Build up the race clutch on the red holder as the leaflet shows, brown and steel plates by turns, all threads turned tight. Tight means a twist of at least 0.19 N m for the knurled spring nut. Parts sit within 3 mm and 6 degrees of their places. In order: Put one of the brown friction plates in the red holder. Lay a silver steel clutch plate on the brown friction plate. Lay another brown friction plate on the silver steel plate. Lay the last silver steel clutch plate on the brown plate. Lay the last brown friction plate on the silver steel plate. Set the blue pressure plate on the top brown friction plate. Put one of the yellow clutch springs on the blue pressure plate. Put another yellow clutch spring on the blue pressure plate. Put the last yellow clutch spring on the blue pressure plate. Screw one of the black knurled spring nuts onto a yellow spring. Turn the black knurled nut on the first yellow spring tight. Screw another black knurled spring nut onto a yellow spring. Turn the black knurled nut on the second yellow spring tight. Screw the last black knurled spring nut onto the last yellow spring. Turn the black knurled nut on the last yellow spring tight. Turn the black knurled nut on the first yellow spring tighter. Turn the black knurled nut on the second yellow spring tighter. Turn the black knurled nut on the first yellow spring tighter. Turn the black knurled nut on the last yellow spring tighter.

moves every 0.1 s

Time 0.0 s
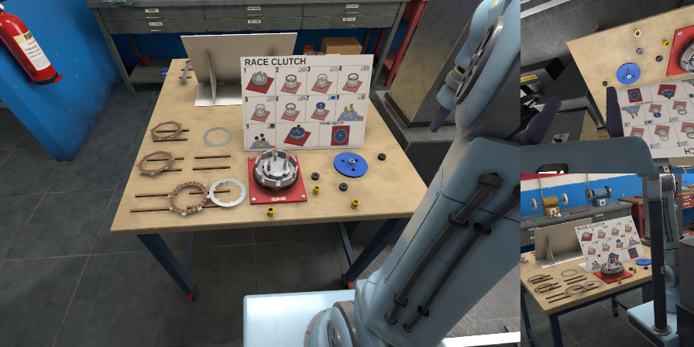C548 R587582358499600500400499492072e544517290 E497549

hold
B500500504
B500500513
B500500527
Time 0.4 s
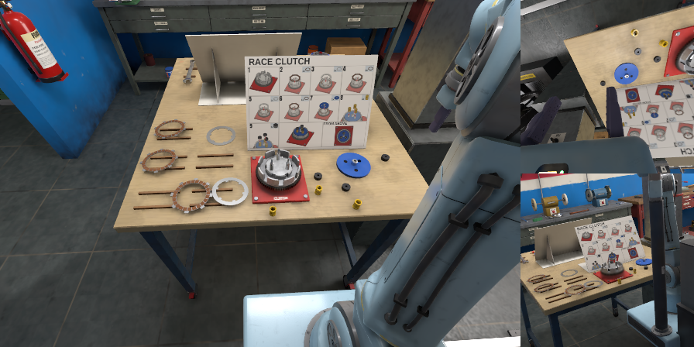C548 R587582358499600500400499492072e544517290 E497549

B500500540
B500500552
B500500560
B500500568
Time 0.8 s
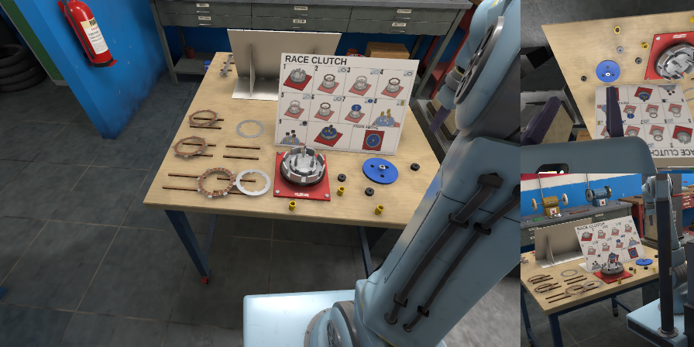C548 R587582358499600499400499492072e545517290 E497549

B500500573
B500500576
B500500575
B500500572
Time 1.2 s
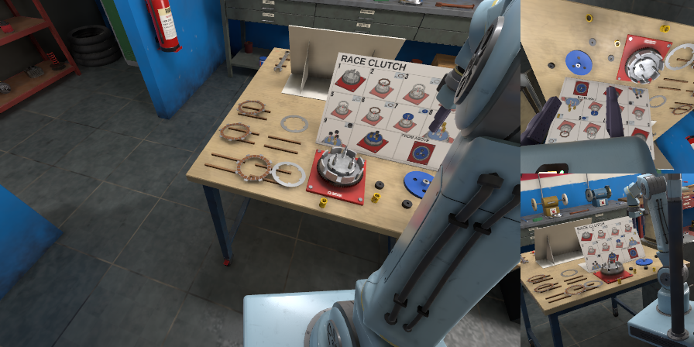C548 R587582358500600499400499492072e545517290 E497549

B500500566
B500500559
B500500549
B500500537
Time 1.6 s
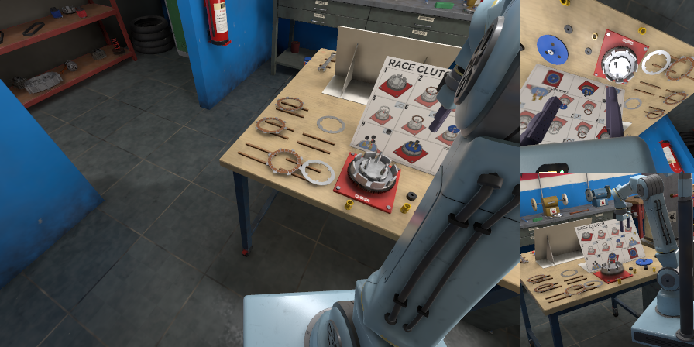C548 R587582358500600499400500492072e545517290 E497549

B500500524
B500500511
hold
hold
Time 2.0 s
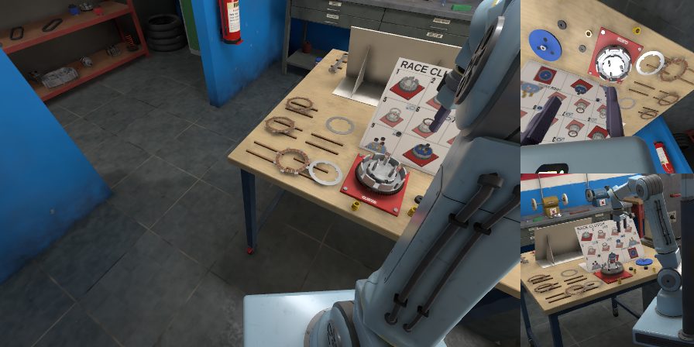C548 R587582358499600500400499492072e544517290 E497549

hold
hold
E495499
E473495
E441488
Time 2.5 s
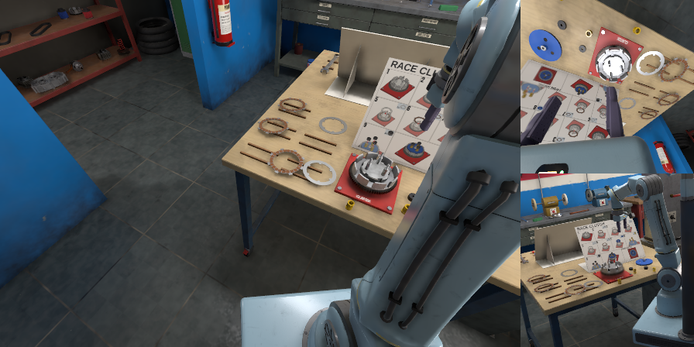C548 R580582362499600500401499487072e541517292 E494549

E409482
E390478
E389478
E409482
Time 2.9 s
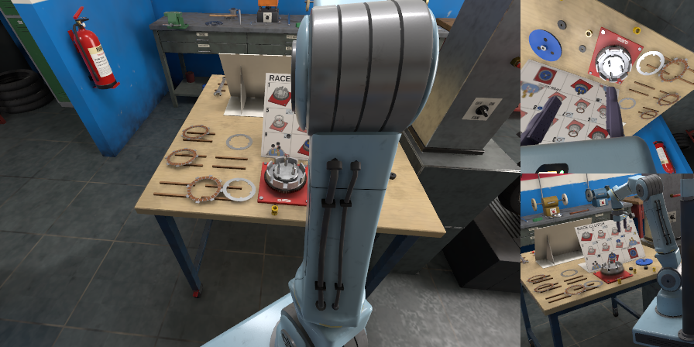C543 R516583384500600499416499445072e511519304 E468544

E443489
hold
hold
hold
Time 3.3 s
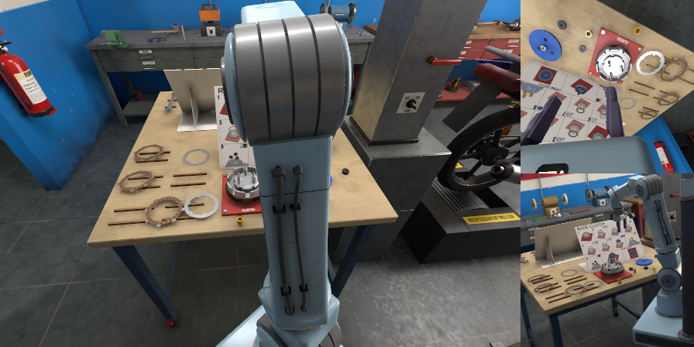C541 R494584385500600499425499434072e500519305 E460542

hold
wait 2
R490505502500502500460
R479511505500505500460
R466518508500508500460
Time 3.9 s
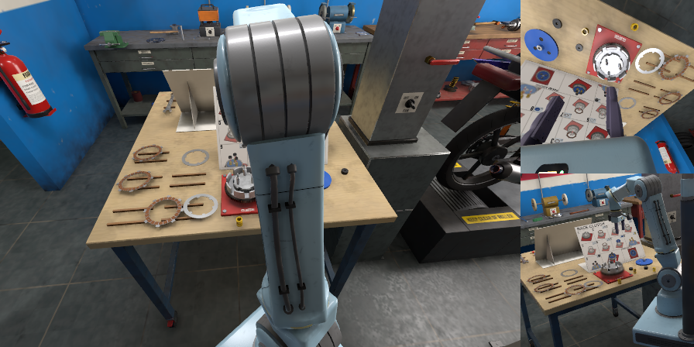C541 R489586386500600499423499436062e498520307 E460542

R459522509500510500460
R455523510500511500470
R455524510500511500500
R455524510500511500500
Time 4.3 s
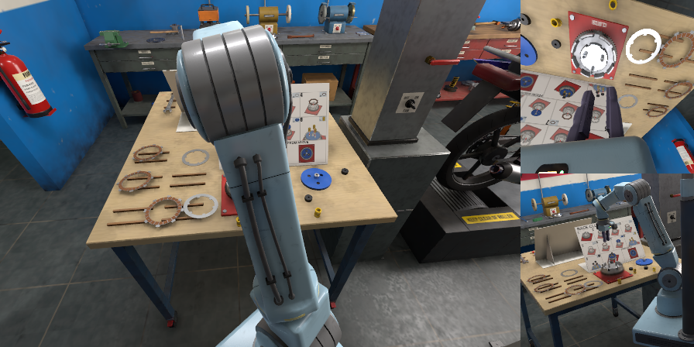C541 R471596390500600499414500450019e487524313 E460542

R454524510501511500500
R455524510501511500500
R455523510500511501500
R455523511500511501500
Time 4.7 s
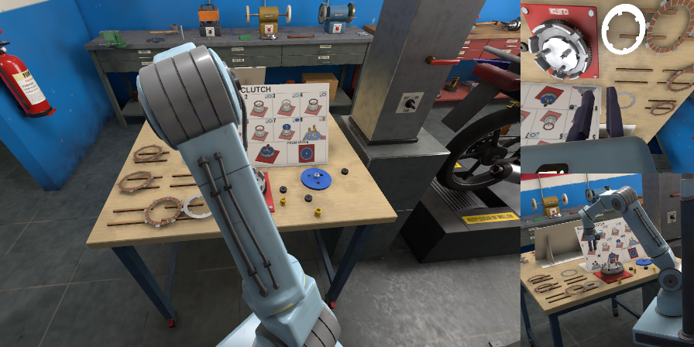C541 R450607394500600499406500465019e474531320 E460542

R456524510500511500500
R455524510500511500500e465525512
R455523510501511501500
R455523510501510501500
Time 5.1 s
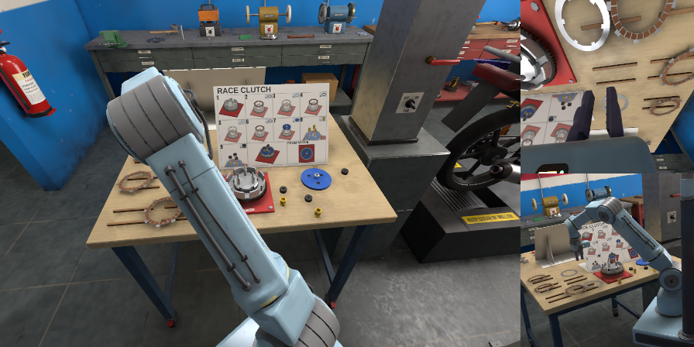C541 R431617398500600500402500481019e459541326 E460542

R455524510500510500500
R455525510500511500500
R454524510500511501500
R457523510500511501500
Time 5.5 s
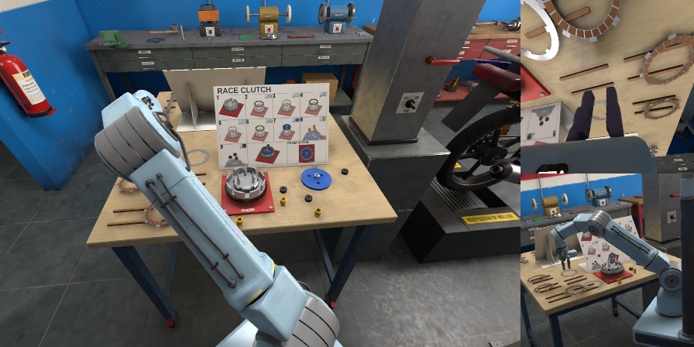C541 R411627401500600500400500497019e446556332 E460542

R458523510500511500500
R464519509501509500500
R472515507501507501500
R481510505500505501500
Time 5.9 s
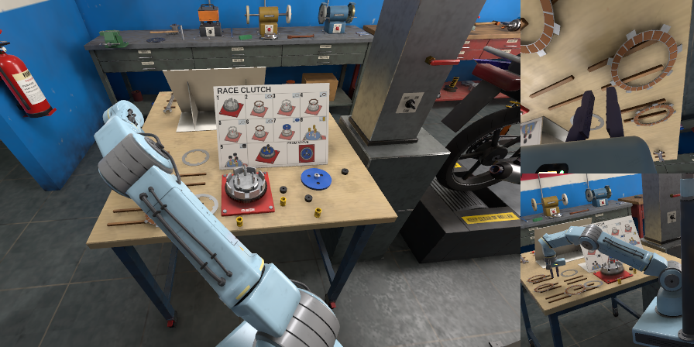C541 R395636405500600500401500511019e438571337 E460542

R488507503
R495502502500501500500
R498500501
hold
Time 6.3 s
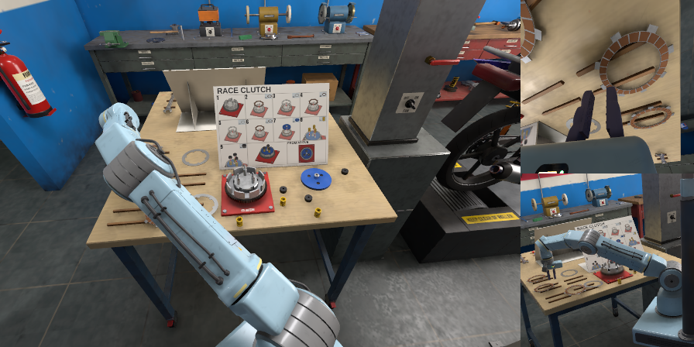C541 R391638405500600500401500514019e437576339 E460542

hold
hold
R500506499498501498500
R499513499495502496500
R499519499493503495500
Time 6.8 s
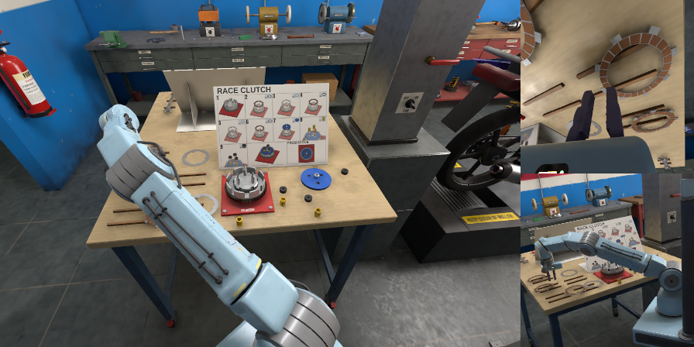C541 R391640405503600496401504515019e436580341 E460542

R500518499494502495500
R500516499496501497500
R499513500
hold
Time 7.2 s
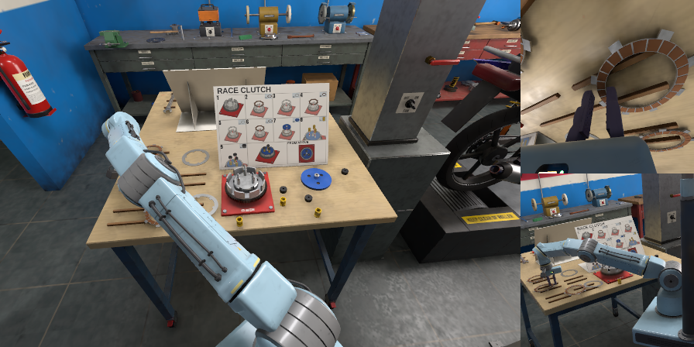C541 R391647405508599490402510517019e436588345 E460542

hold
hold
R500500500500500500489
hold
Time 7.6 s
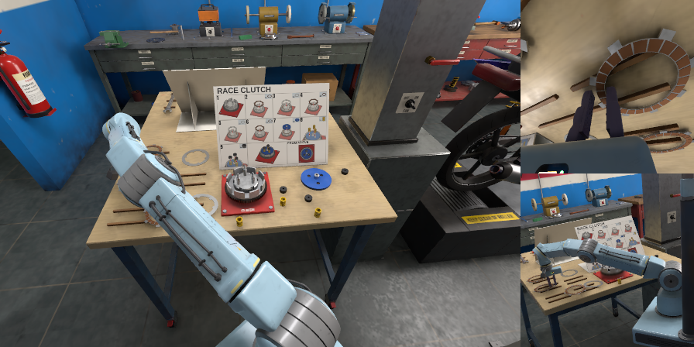C541 R391648405508599490402510517019e436588345 E460542

hold
hold
R500500500500500500496
hold
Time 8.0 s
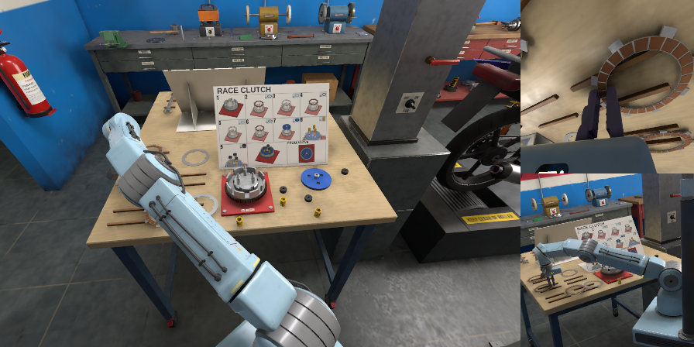C541 R391648405508599490402510517011e436588346 E460542

R500500500500500500496
R500500500500500500504
hold
hold
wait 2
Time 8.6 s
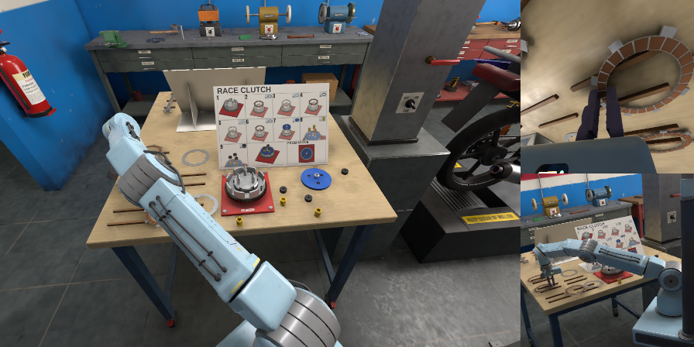C541 R391648405508599490402510517011e436588345 E460542

R500489500
R501478500
R506468500501499500500
R513468500501498500500
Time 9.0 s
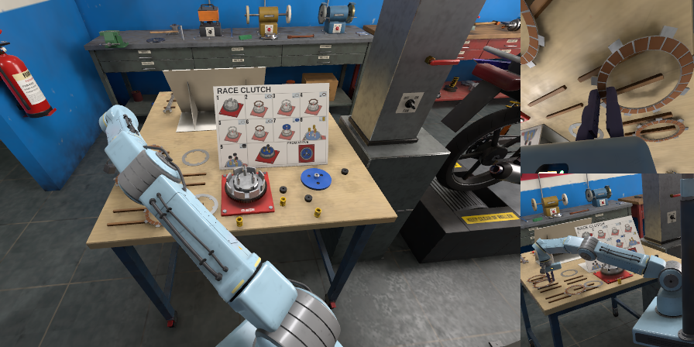C541 R392640405508599491402510517011e437584345 E460542

R524475499501495500500
R535486498501493499500
R542491496501491499500e510461480
R547491496501490499500e512463481
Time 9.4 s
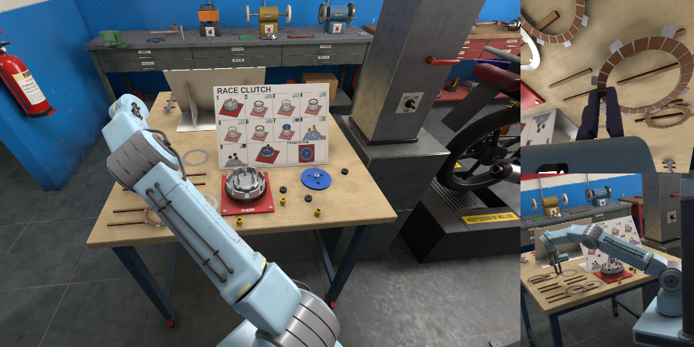C541 R406632404509599493401509507011e441568338 E460542

R551491497502490499500
R551491497502490499500
R551491497502490499500
R550491497502490498500
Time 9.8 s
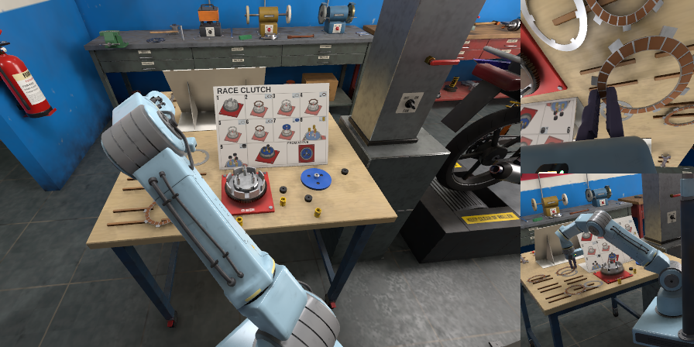C541 R428628404510599497401510492011e450553332 E460542

R551491497501490498500
R551491497501490498500
R551491498501489498500
R551491497502489498500
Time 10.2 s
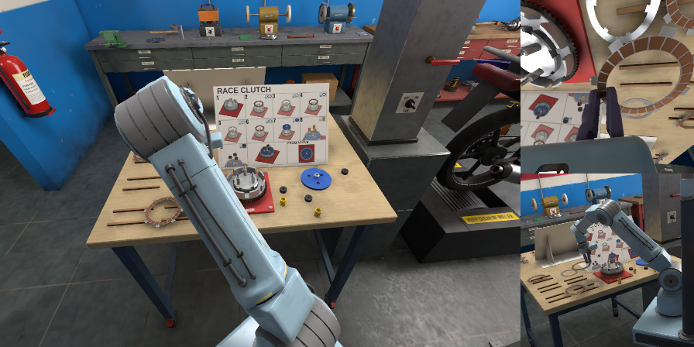C541 R450624403513599501404513476011e461542330 E460542

R550491497502490499500
R551491497501490499500
R549491497501490498500
R548492497501491498500
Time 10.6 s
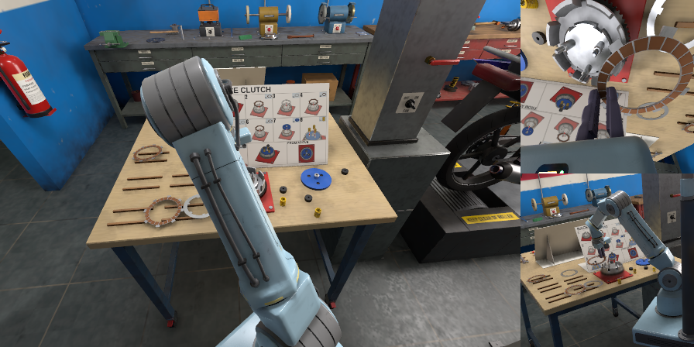C541 R472621402514599505409515462011e473534327 E460542

R543492497501492498500
R536494498501493498500
R525496498501495498500
R517497499500497499500
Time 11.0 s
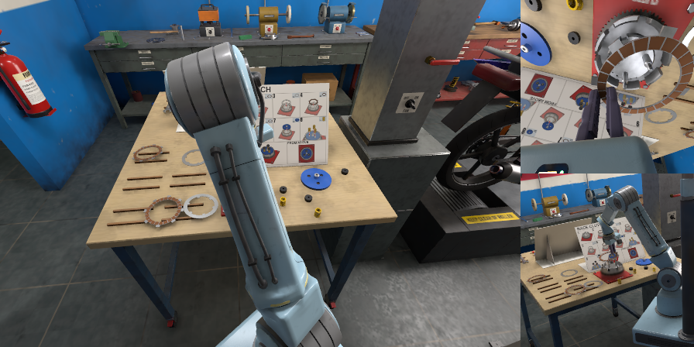C541 R488618402516598509414518453011e481530325 E460542

R509498500500498500500
R503499500
hold
hold
hold
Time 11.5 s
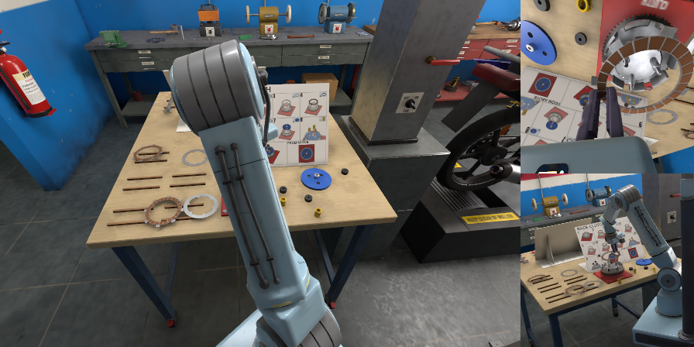C541 R490618401515598509414518451011e483529325 E460542

R500509500499502500500
R500519500498503500500
R500525500e489510512
R500525500500501500500e490510511
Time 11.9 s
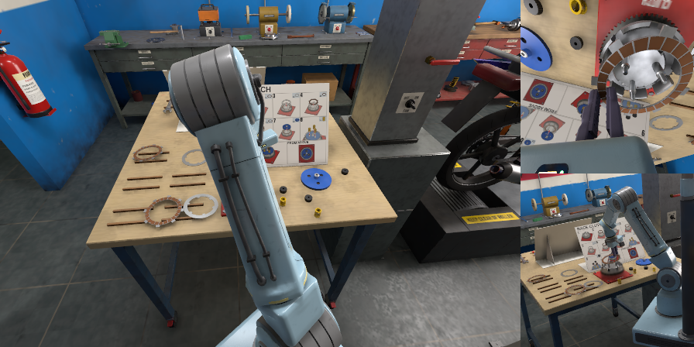C541 R490624401516599507413517453011e480532328 E460542

R500521500
R501517500
R500512500
R500509500
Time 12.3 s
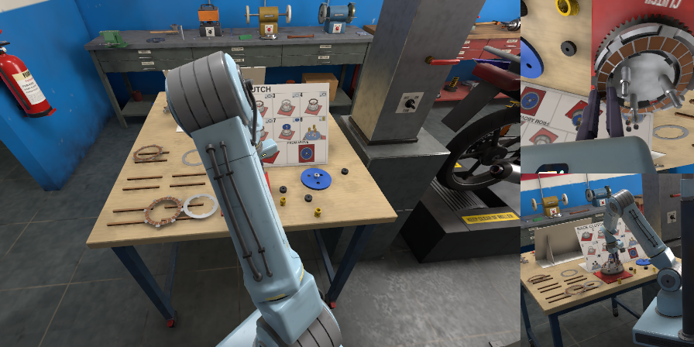C541 R490632402516599507413517454011e478535332 E460542

R500505500
hold
hold
hold
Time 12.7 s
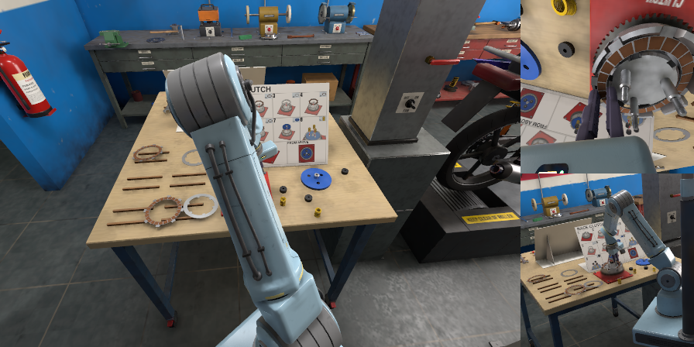C541 R490633402516599507413517454011e478535332 E460542

R499499500500500500510
R498500499500500500508
R499500499
hold
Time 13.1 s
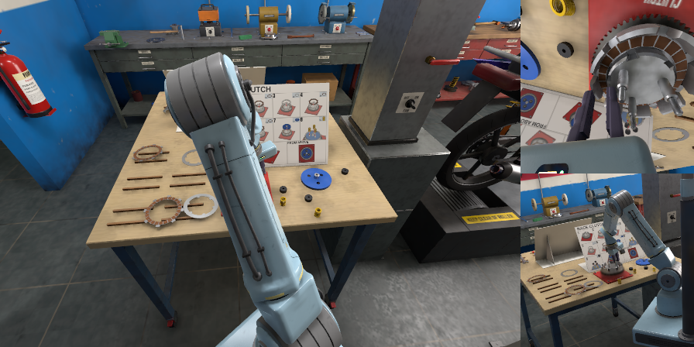C541 R490633401516599507413517454019e477535332 E460542

hold
hold
hold
R500488500500501500500
R498476498500502500500
